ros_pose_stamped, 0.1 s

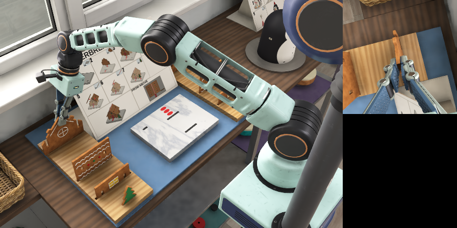R 685 251 152, 7 32 -95, 100 0 7, 6. Base. Camera -178 627 1052, 49 -51 -71, -72 -70 0
pose: {position: {x: 0.6851, y: 0.2506, z: 0.1518}, orientation: {x: -0.695, y: -0.700, z: -0.139, w: 0.090}}
gripper: {position: 0.0060}
base: {forward: 0.0000, left: 0.0000, turn_left: 0.000}

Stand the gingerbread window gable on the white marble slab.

pose: {position: {x: 0.6851, y: 0.2527, z: 0.1568}, orientation: {x: -0.695, y: -0.700, z: -0.139, w: 0.090}}
gripper: {position: 0.0000}
base: {forward: 0.0000, left: -0.0001, turn_left: 0.000}
